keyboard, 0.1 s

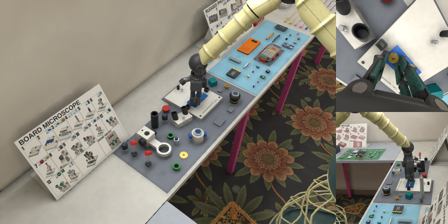R 140 1148 1170, 1 100 0, 15 0 99, 30. Camera 1204, 0 73 68, 100 0 0

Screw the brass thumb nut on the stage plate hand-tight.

> a1 w3 q12 x1
